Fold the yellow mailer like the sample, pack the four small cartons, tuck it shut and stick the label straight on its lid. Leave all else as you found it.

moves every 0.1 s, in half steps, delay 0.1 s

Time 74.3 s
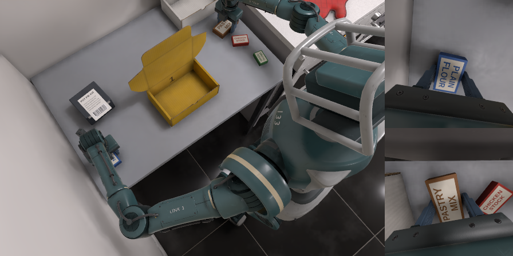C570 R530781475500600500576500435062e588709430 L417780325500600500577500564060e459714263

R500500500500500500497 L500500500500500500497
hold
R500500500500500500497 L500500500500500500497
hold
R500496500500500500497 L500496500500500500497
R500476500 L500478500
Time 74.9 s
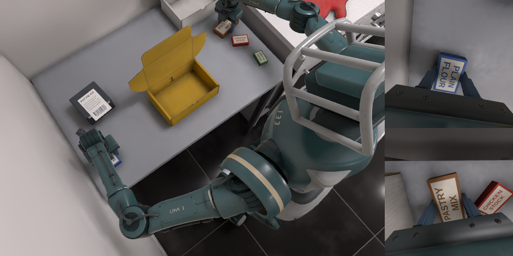C570 R530780475500600500576500435056e588709430 L417780325500600500577500564054e459714263

R499454502500500500497 L499454502
R500444500 L500444500
R500448500 L500446500
R500466500 L500468500
L500490500
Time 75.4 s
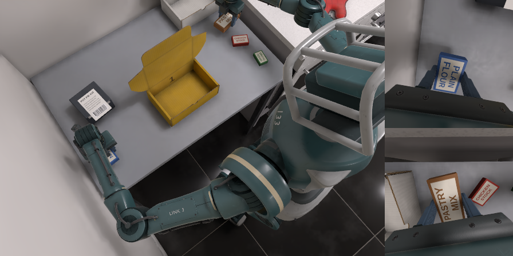C570 R530769475500600500576500435055e591704433 L417769325499600500577500564054e458711262

R498500499500500500497
hold
R500498493500496500500
R499490457500486500500
R497482419500474500500
R498476400500468500500
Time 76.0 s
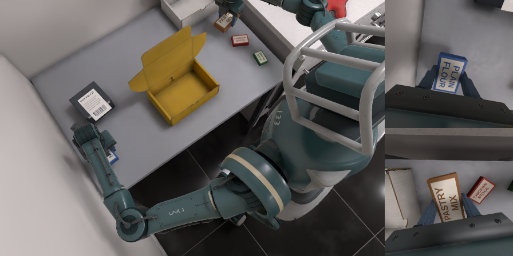C570 R530768471500600500579500439055e595704434 L416769325500600500577500564054e458710262

R497474397497466500500
R496476396497466500500
R497478394498466499500
R494478395500466500500 L500498500
R491476395500466500500
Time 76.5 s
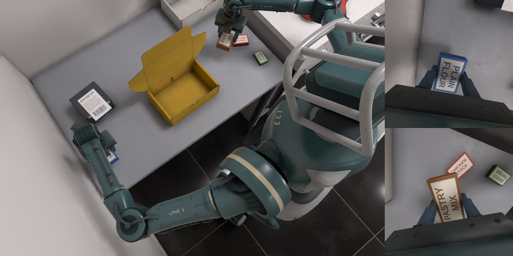C570 R530762444500600500594500466055e604703436 L417769325500600500577500564054e458710262

R485478398498466499500
R476480399498464499500
R460484405498462499500
R445486412498462499500
R432490419500464500500
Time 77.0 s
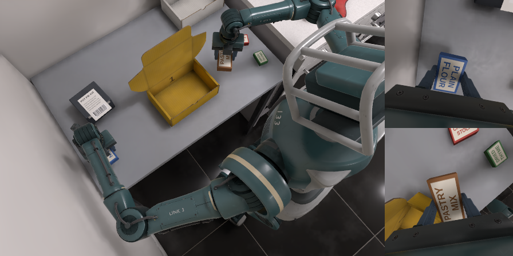C570 R524756417500600500600500499055e597702434 L417768325500600500577500564054e458710262

R423494430499464502500
R415498437499466502500
R412500441500466500500
R409502445500466500500
R410500447500466500500
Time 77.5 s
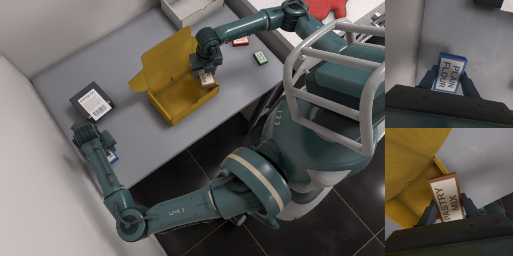C570 R503755398500600500595500532055e573702425 L417768325500600500577500564054e458710262

R410500447499468502500
R412504447499468502500
R425518454502472501500
R440534464502478501500
R466556483499488502500
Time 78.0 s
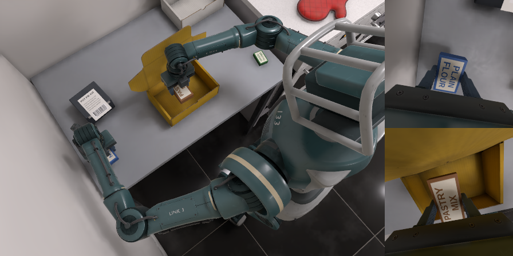C570 R480757383501600500581500559055e552700405 L417768325500600500577500564054e458710262

R488572496499496502500
R500576503
R502572501
R502556501
R502538501502500501514
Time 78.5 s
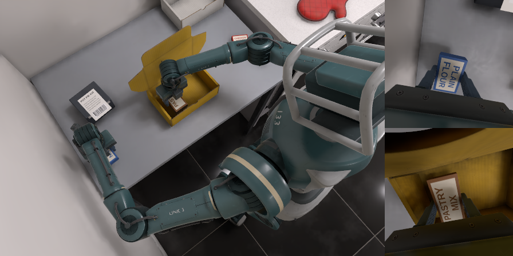C570 R476774381500600499578500563055e548708396 L417768325500600500577500564054e458710262

R500518500
R500506500
hold
R500492500 L506498505
R500458500 L531486529
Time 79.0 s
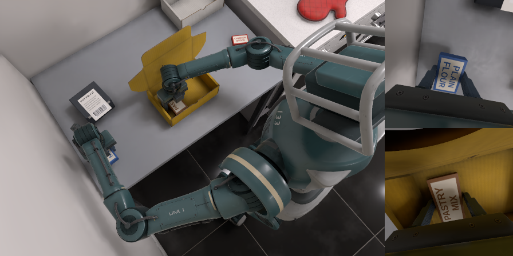C570 R476780381500600500578500563069e548710395 L417768325500600500577500564054e458710262

R500420500e502470521 L557472558
R503404502 L569464572
R506410505500502500500 L565468567
R503444502 L541482542
R502480501 L515494513
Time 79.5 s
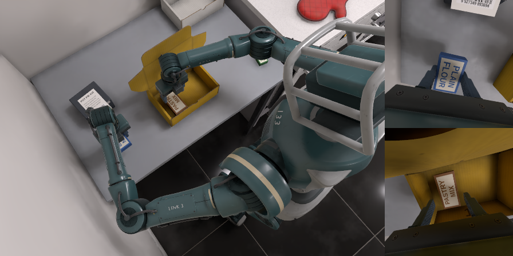C570 R476761381499600500578500563069e549702401 L430762338499600500577501564054e457711268

hold
hold
hold
hold
R536494521498506499503 L529488531
R575488544498512499506 L562476562
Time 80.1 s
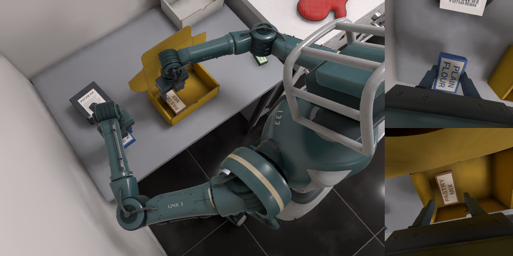C570 R476758382500600500578500562069e549701401 L432761340500600500577500564054e457712269

R596488559500516500500 L577474578500502500500
R597492557500516500503 L574480575
R595494553500516500500 L574484572
R595496556498516499503 L575488574e505508572
R593498562500516497500 L576494576e508504575
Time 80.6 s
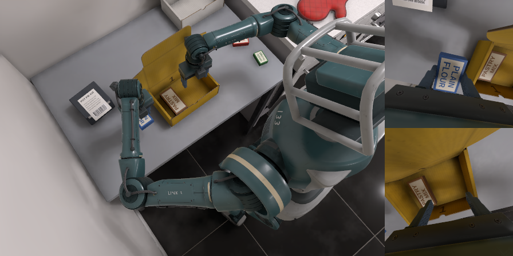C570 R499756395499600500586501552078e570702422 L450756358500600500577500563054e457715285

R590500567500516497503 L574500575e510494576
R584504572500516500500 L574502575e514492577
R577508578500516500503 L572506571500502500500
R570512585501516498500 L556526555
R562516589500516497500 L536550536
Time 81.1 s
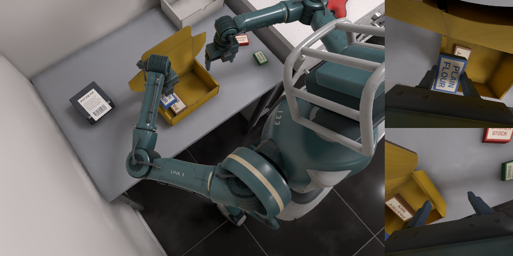C570 R522756414499600500592501538087e595702434 L471756379500600500578500563054e461715306

R555520591498516499500 L516566516
R552522592500516500505 L505568503
R551524593500516500500 L500556500
R550522595501516498503 L500538500500500500513
R550522595501516498500 L500518500
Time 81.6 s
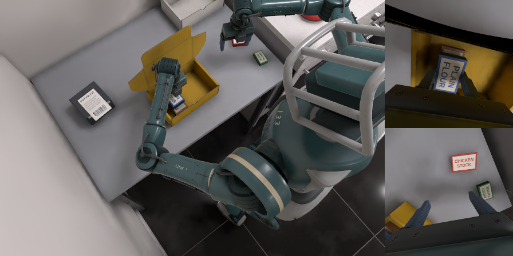C570 R537762438500600499597500524092e612702436 L475771383500600500578500563054e465722309

R546522587502514501500
R529514555502510501500
hold
L498500499
L498494499
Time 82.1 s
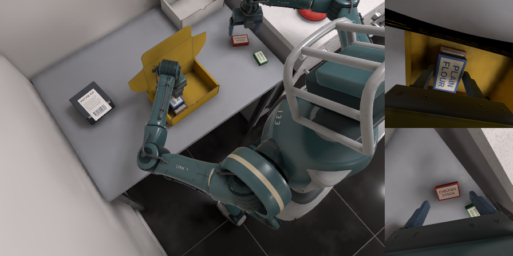C570 R546766456500600500599500514095e618702436 L476773383500600500578500563067e466723309

L500458500
L497422498500500500497
L480416483
L460432466500500500497e471462469
L439452448e468468448
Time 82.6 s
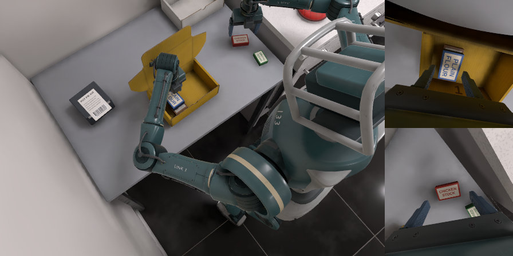C570 R546766456500600500599500514095e618702436 L474760382500600500578500563064e463718309

L425466436500500500497
L419474432
L419474432500500500497
L420474433
L425474436498500499497
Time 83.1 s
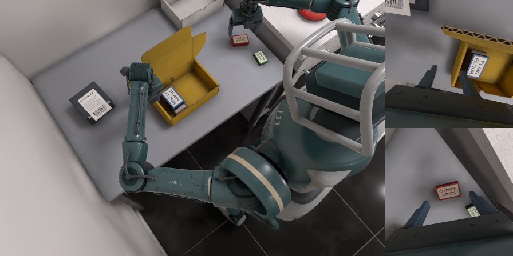C570 R546766456500600500599500514095e618702436 L454750366500600500578500563055e456711292

L452484461
L485494487500500500497
L500500500
L502500501500500500497
hold
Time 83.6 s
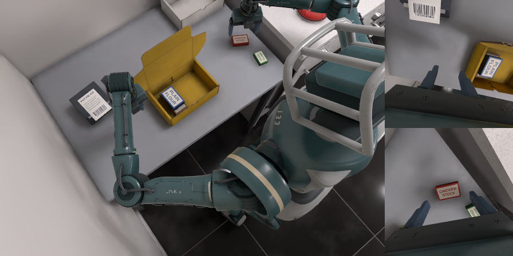C570 R546766456500600500599500514095e618702436 L444747357500600500578500563049e455708284

L500500500500500500497
hold
L500500500500500500497
hold
L500500500500500500497
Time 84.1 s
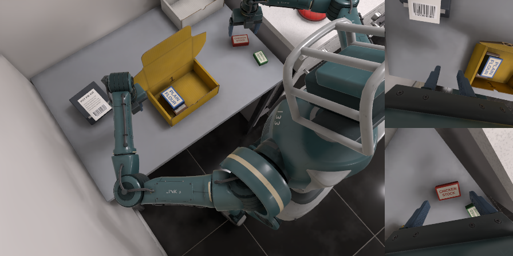C570 R546766456500600500599500514095e618702436 L444747357500600500578500563040e455708284

hold
L500500500500500500497
hold
R500510500500500500497 L500500500500500500497
R499540502
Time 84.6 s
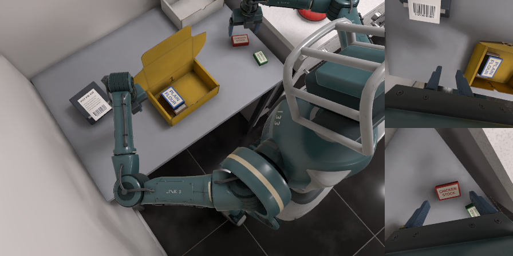C570 R546766456500600500599500514095e618702436 L444747357500600500578500563034e455708284

R499566504500500500497
R500568503
R500552500500500500497
R500528500 L500500500
R500508500500500500497
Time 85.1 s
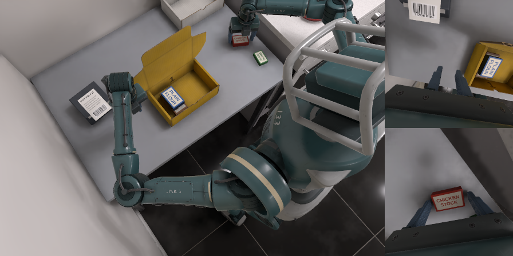C570 R546779456500600500599500514086e616708435 L444747357500600500578500563031e455708284

hold
R500498500500500500497
hold
R500500500500500500497
hold
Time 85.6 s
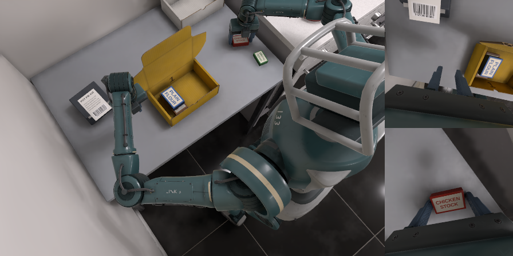C570 R546780456500600500599500514080e616708435 L444747357500600500578500563031e455708284

R500500500500500500497
hold
R500500500500500500497
hold
R500500500500500500497
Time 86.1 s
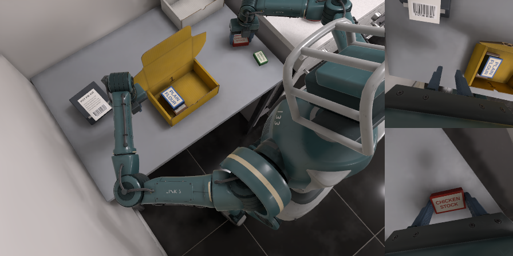C570 R546781456500600500599500514071e616708435 L444747357500600500578500563031e455708284

hold
R502500501500500500497
hold
R500494500500500500497
R500472500
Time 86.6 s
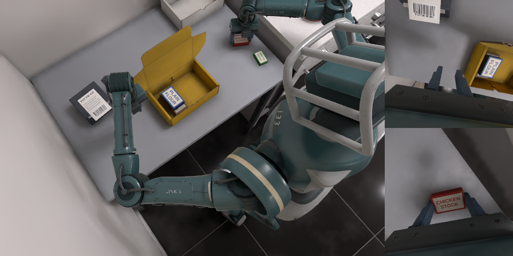C570 R546781456500600500599500514068e616708435 L444747357500600500578500563031e455708284

R499450502500500500497
R498442499 L500500500
R498452499
R500474500
R500492500
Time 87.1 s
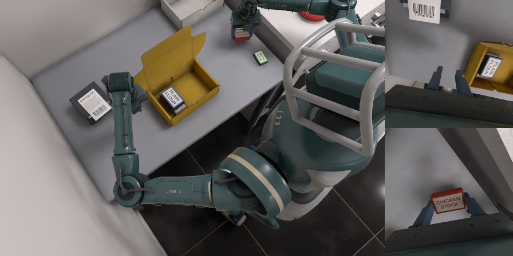C570 R546770456500600500599500514068e617704436 L444747357500600500578500563031e455708284

hold
hold
R486486461500514500500
R474472423500530500500
R469466406502536501500
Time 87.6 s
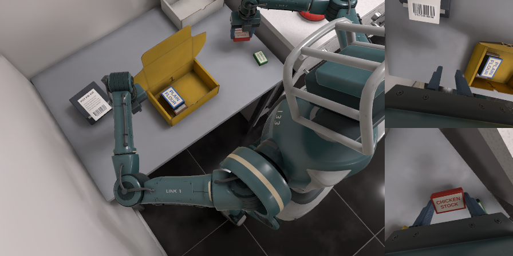C570 R544767450500600500600500507068e617703436 L444747357500600500578500563031e455708284

R468468408500536500500
R463470407498536499500
R458472408500536500500
R450474412500538500500
R443478418499538502500
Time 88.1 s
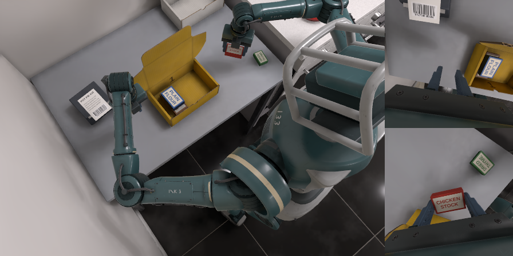C570 R534758426500600501596500473068e610704436 L444747357500600500578500563031e455708284

R436484422499538502500
R428490429500538500500
R421494436500538500500
R416498442500536500500
R414502445499536502500
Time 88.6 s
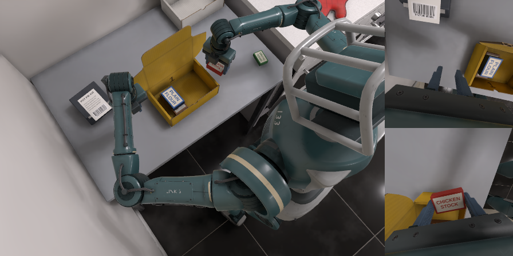C570 R515755406500600500581500441068e589705431 L444747357500600500578500563031e455708284

R416506449499534502500
R429520459500528500500
R445538470502520501500
R472558485500512503500
R491570496499504502500
